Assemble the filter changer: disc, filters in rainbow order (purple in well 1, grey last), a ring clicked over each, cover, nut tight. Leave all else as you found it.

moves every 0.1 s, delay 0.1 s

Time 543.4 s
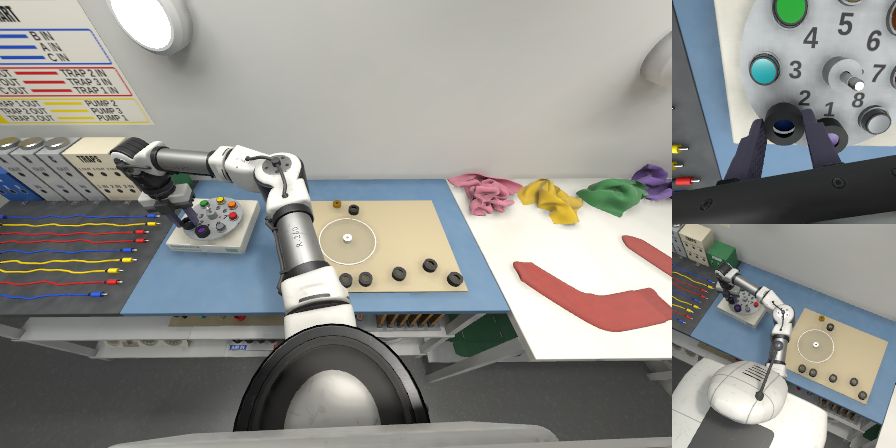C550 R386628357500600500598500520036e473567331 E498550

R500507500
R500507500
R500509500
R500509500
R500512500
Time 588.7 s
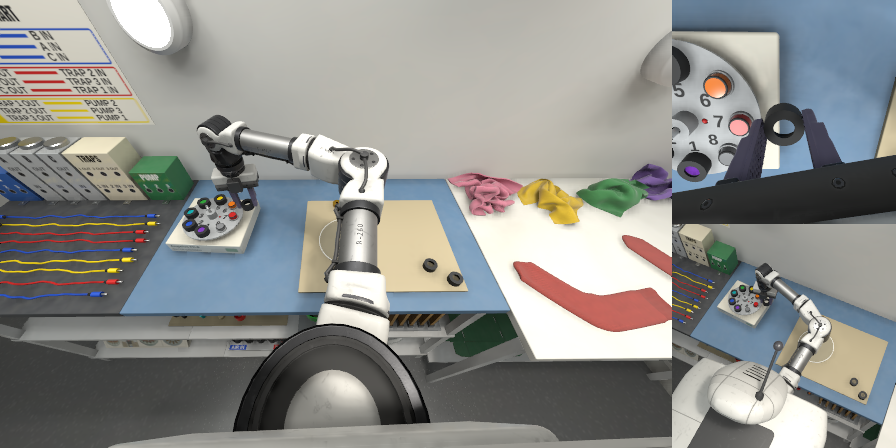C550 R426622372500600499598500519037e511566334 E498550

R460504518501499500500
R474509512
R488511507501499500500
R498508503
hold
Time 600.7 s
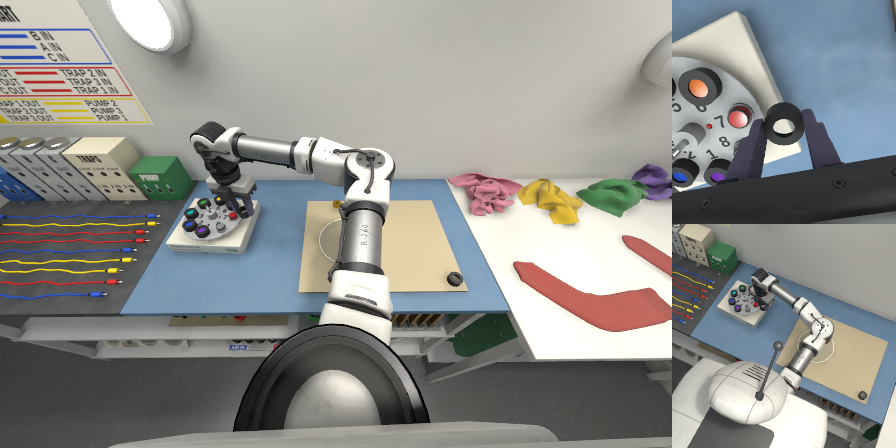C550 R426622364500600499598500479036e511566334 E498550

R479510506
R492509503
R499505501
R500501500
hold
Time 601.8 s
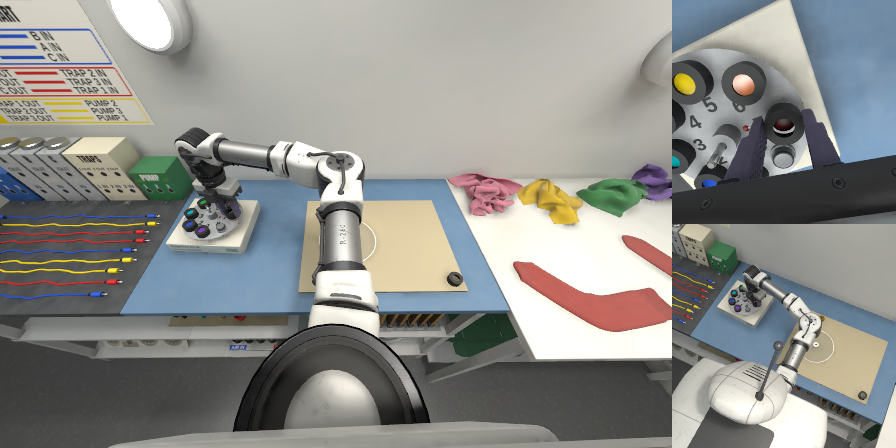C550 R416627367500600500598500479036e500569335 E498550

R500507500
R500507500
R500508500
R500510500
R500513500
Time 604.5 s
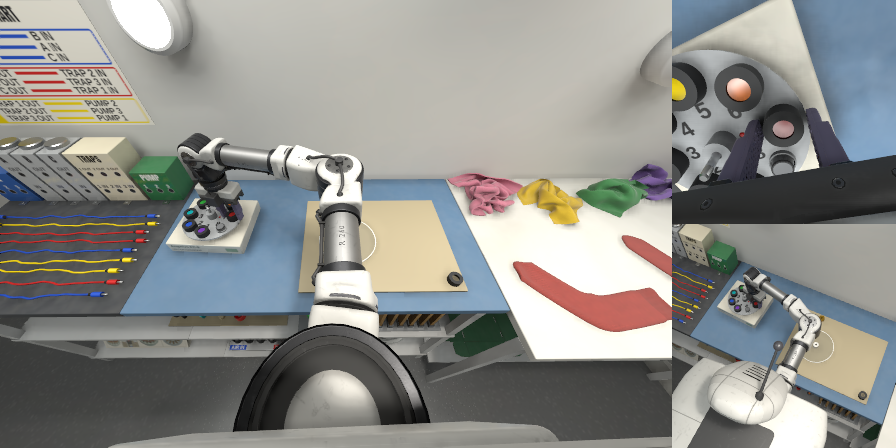C550 R416631367500600500598500479046e500570335 E498550

R500499500
R500492500
R503484499
R516478495
R532477490500501500500
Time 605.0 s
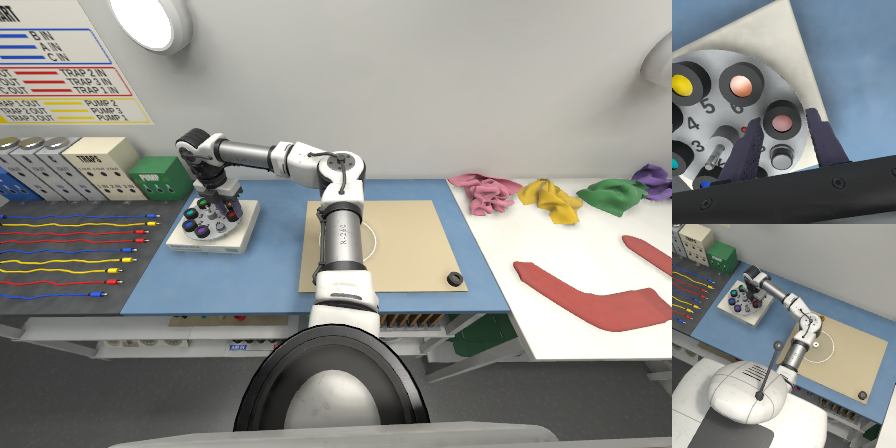C550 R416626367500600500598500479044e501568335 E498550

R547485487
R554496485500501500500
R556503484499502500500
R556504483e554504483
R557505483e554505479
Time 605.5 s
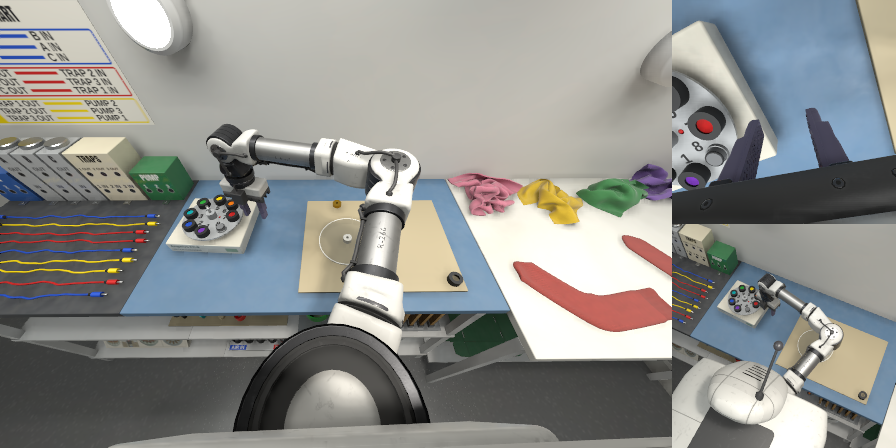C550 R441622360499600500597501477044e524565330 E498550

R557505483500501499500e554505475
R557505483500502500500e550504472
R556505483499502500500
R556505484499502500500
R556504484
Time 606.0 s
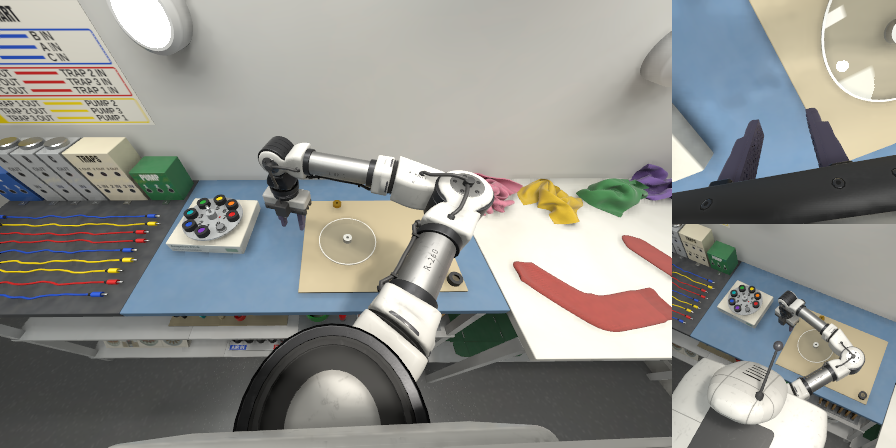C550 R469624351499600500597501474044e551567317 E498550

R556504484500502499500
R557504484
R556505483499502500500
R556505483
R556505483499501500500
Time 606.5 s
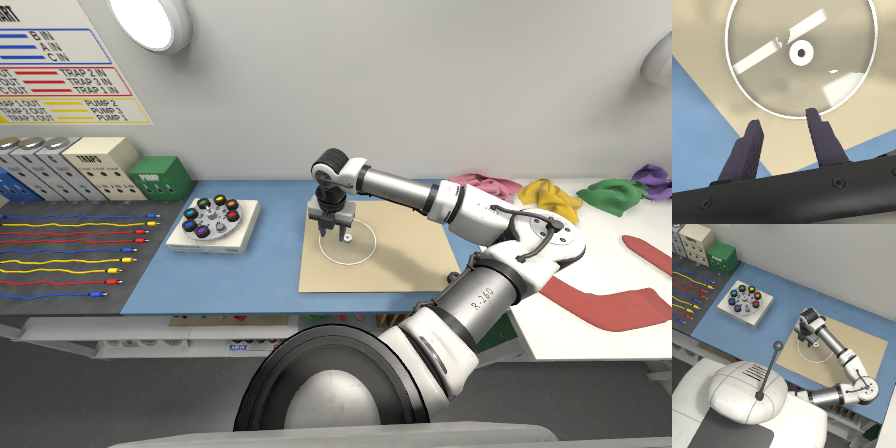C550 R498627343499600500596501471044e572568295 E498550

R556505484500501499500
R556504484500502499500e521507448
R556504484e517506448
R556505484499502500500
R556505484
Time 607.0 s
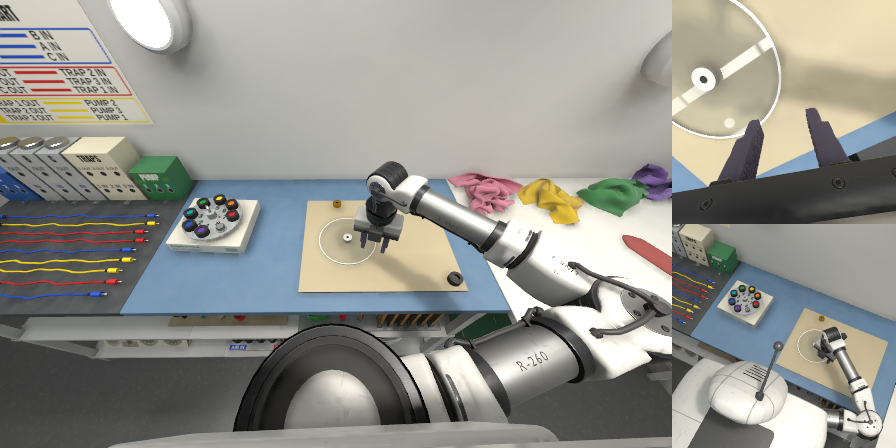C550 R526628335500600500595500469044e584570268 E498550

R556504484500502500500
R556504483
R557505483500502499500
R556505484
R556505484500502500500
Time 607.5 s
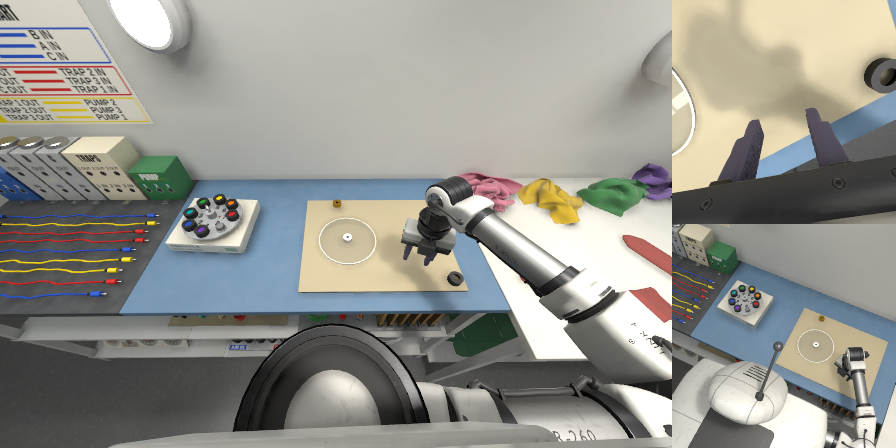C550 R555631326500600500594500466044e588571243 E498550

R555506484
R549509486500502500500
R540511489e498507485
R526512493e499508491
R514511496
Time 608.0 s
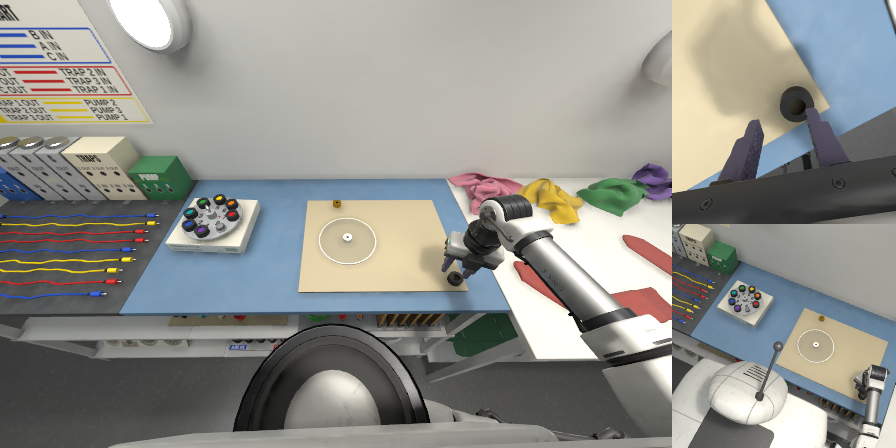C550 R579635319499600500593501464044e586573229 E498550

hold
R501502500
hold
hold
R500504501
R501508501
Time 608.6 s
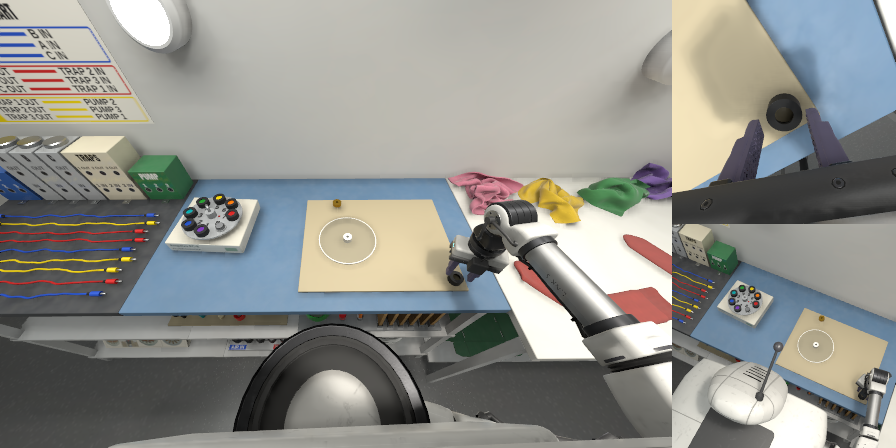C550 R581637319500600500593500464044e586575228 E498550

R500512501
R500512501
R500510500
R500507500
hold
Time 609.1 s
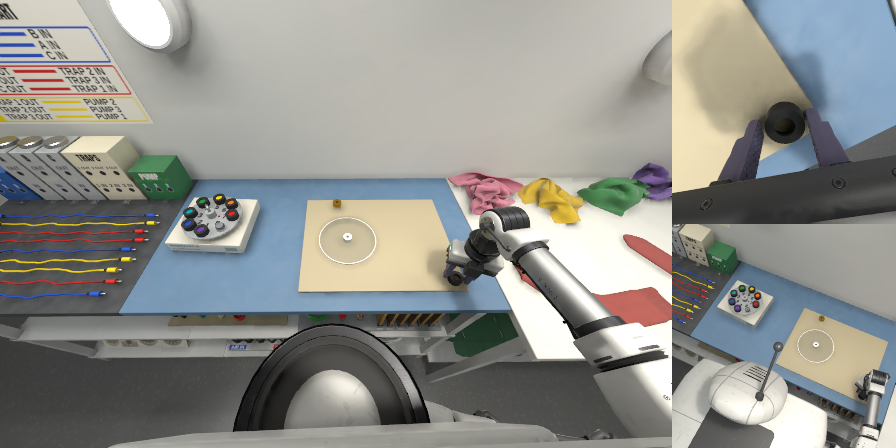C550 R581642319500600500593500464044e586577229 E498550

R500501500
hold
R500500500500500500479
hold
hold
hold
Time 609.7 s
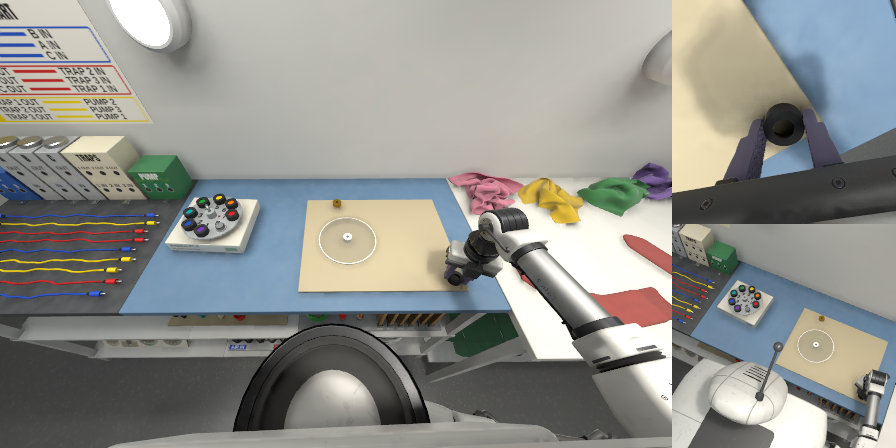C550 R581642319500600500593500464037e586577229 E498550

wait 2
R499496500
R496489501
R485482503
R468479507
R454481510e502494517
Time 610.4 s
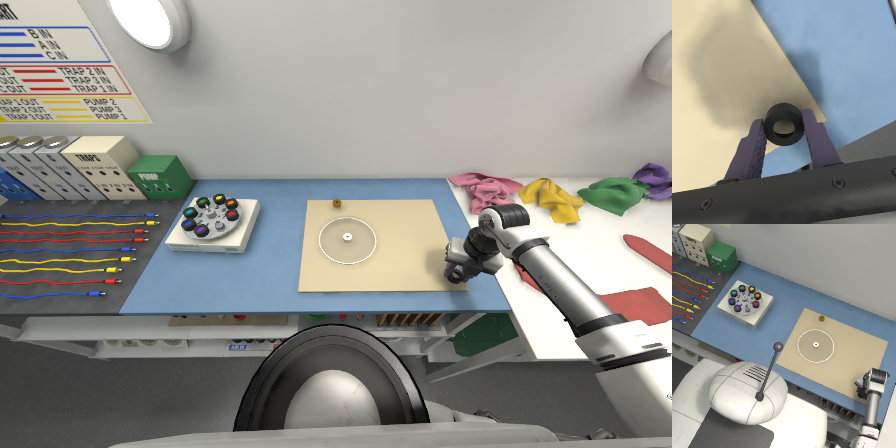C550 R579639320500600500593500464036e586575229 E498550

R446487511
R443492511
R442495512
R443495513
R443495512
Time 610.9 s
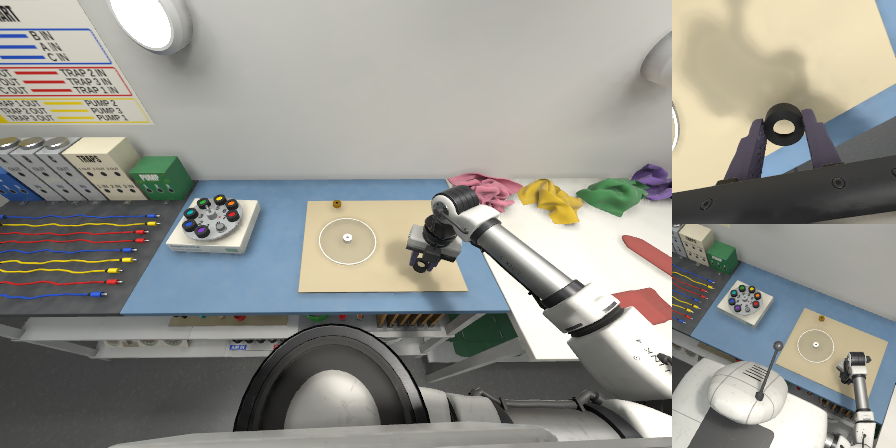C550 R553633325500600500593500464036e588573241 E498550

R443494512500500500500
R443494512e493499550
R443495512
R442495512
R443495512
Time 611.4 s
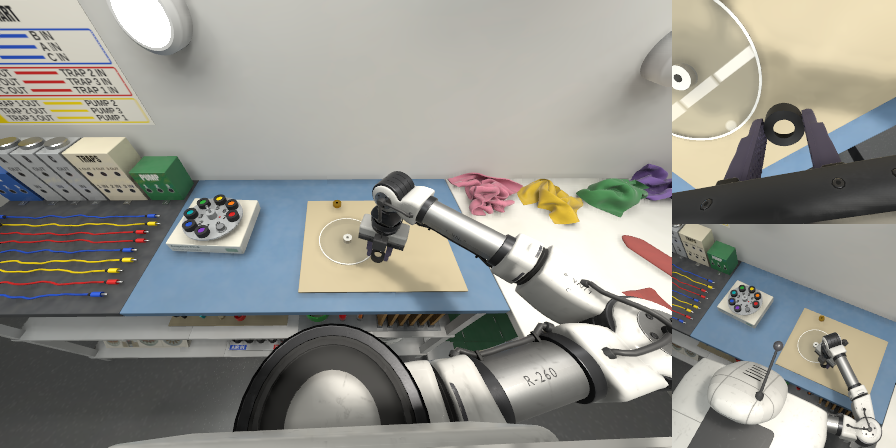C550 R524631331500600500593500464036e585572265 E498550

R443495512
R443495512
R442494512
R443494512
R443495512
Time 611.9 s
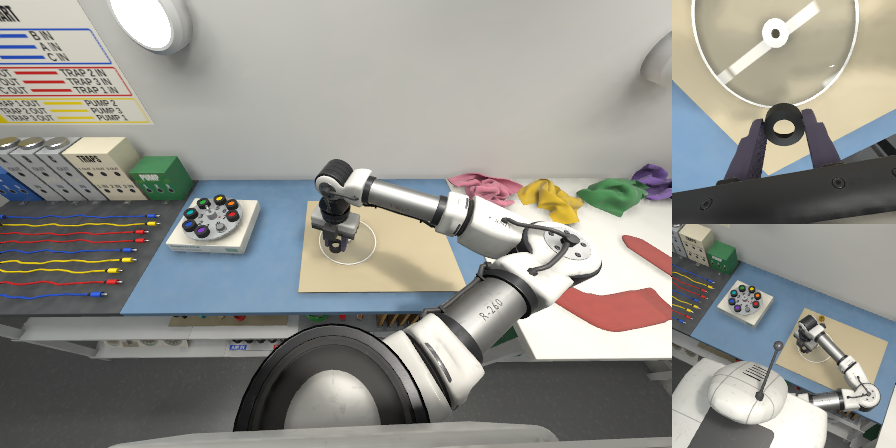C550 R495628337500600500593500464036e573569293 E498550

R443495513e458500547
R442495513
R442495512
R443495512
R443494512
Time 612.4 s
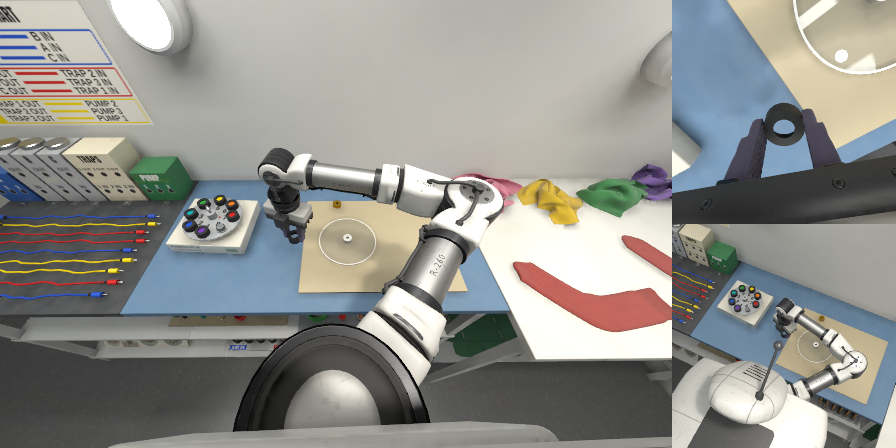C550 R465626343500600499593500464036e552568316 E498550

R443494512
R443495512
R443495512
R443495512501500500500
R443495512
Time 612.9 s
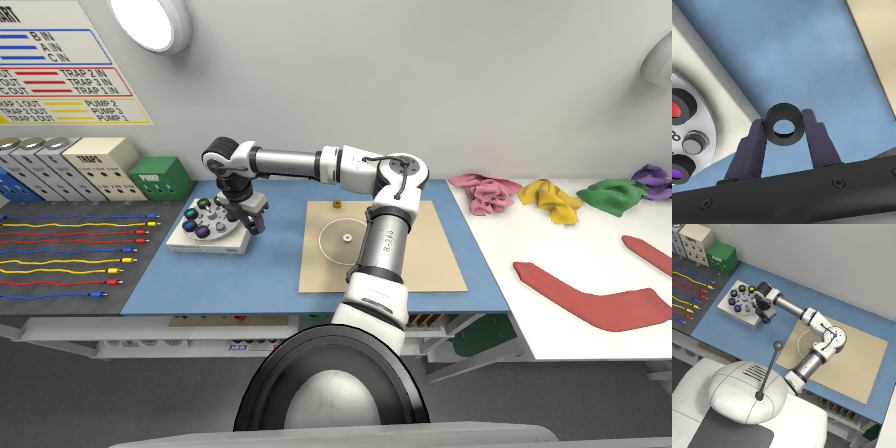C550 R436623349500600499593500464036e525566330 E498550

R446499512
R453503510
R466508508
R481511505
R493510502
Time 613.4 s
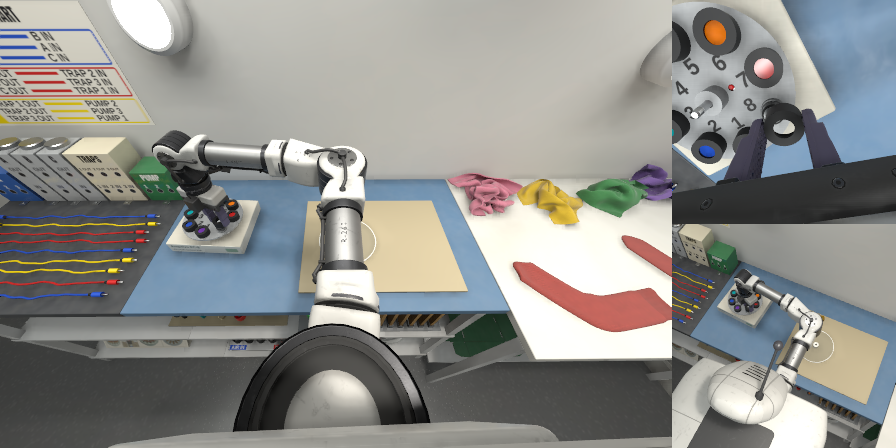C550 R411623354501600500593499464036e500566335 E498550

hold
hold
hold
R500504501
R501507501
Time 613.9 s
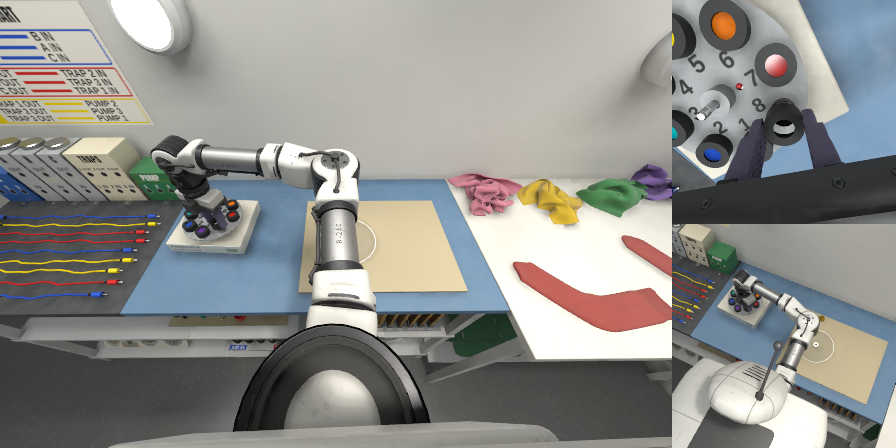C550 R409625355500600500593500464036e498567335 E498550

R501509501
R501508500
R500508500
R500507500
R500507500
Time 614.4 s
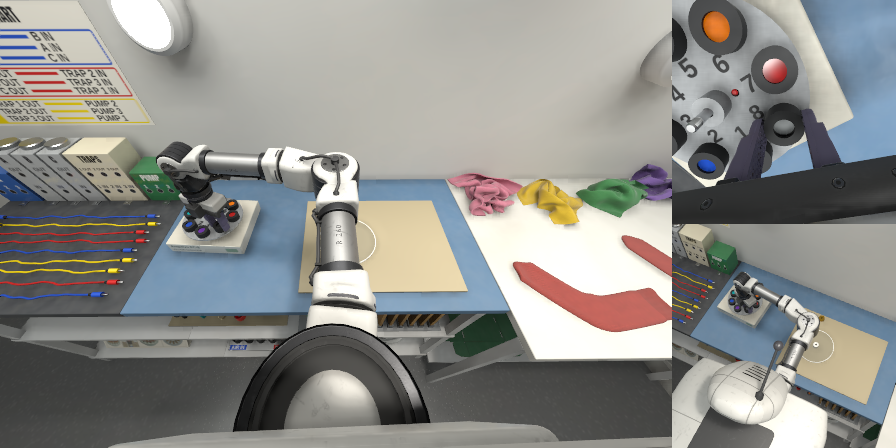C550 R410630355500600500593500464036e498569335 E498550

R500508500
R500509500
R500512500
R500515500
R501517500
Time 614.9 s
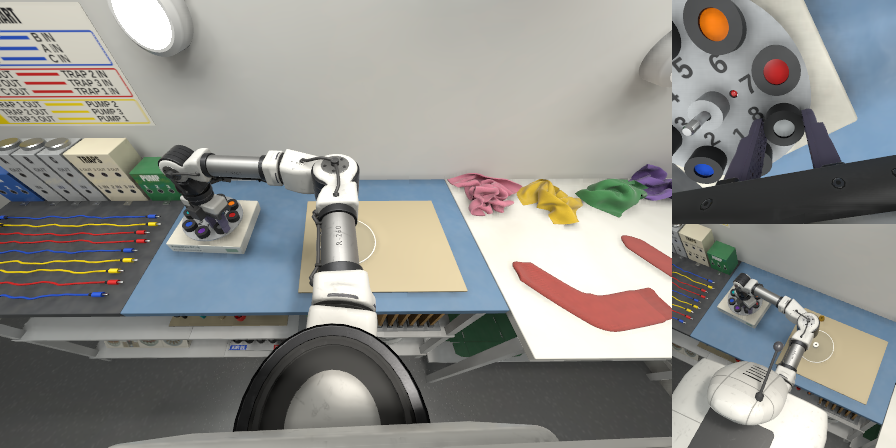C550 R409631356499600501593501464037e498570335 E498550

R501518501
R501520501
hold
hold
R501516501
R501511501
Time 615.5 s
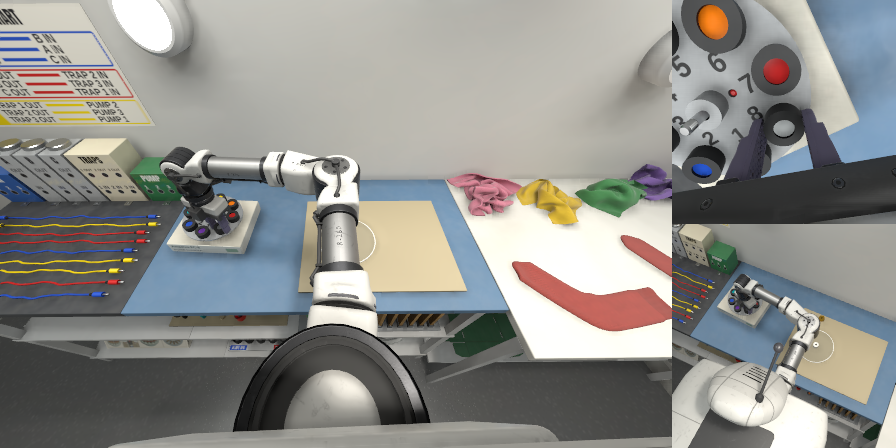C550 R409632356498600502593502465036e498571336 E498550

R501506501
R501501501
R501498501
R501496501
R501496501
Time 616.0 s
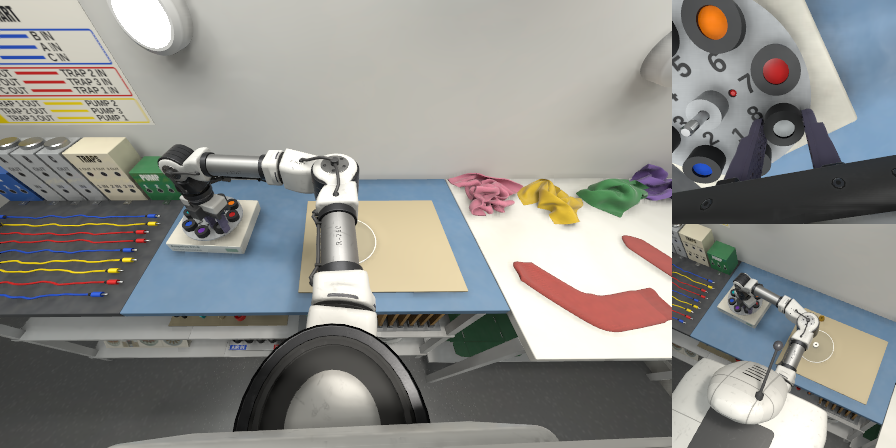C550 R410631355500600499593500464036e498570335 E498550

hold
hold
hold
hold
R500500500
R500501500501500501510
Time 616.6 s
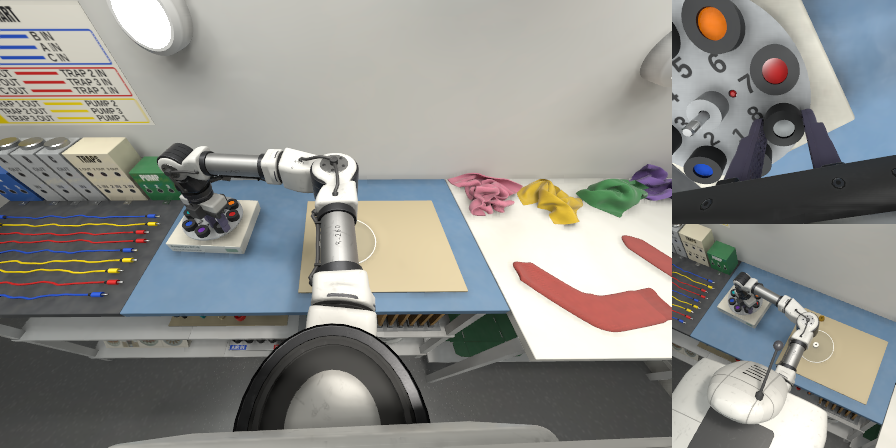C550 R410630355501600499593499464036e498569335 E498550

R500502500501500501507
hold
hold
hold
hold
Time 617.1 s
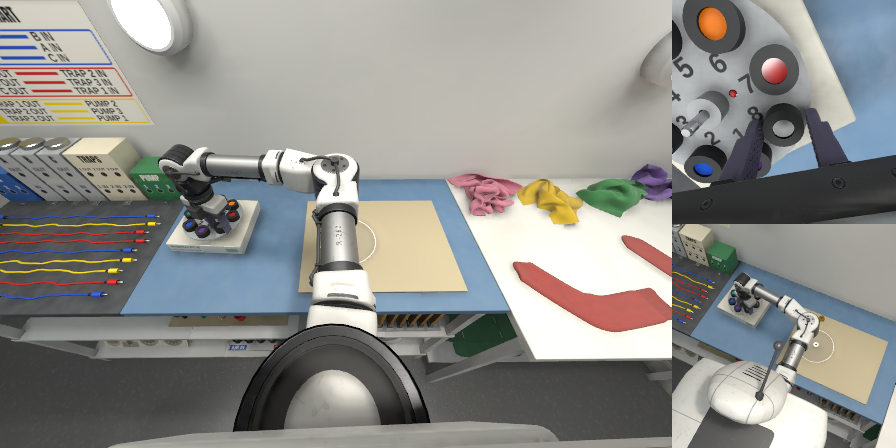C550 R410631355500600500593500464043e498570335 E498550

R500499500
R500492500
R502484500e501497500
R515478500e515493499
R531477500
R546485500
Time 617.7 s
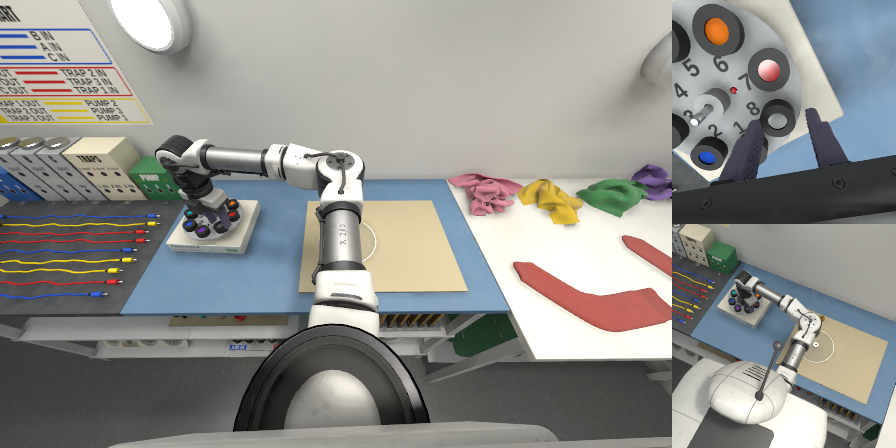C550 R414624355500600500593500464043e500568335 E498550

R553496499
R557506499
R557508499499500499491
R557509499
R557509499
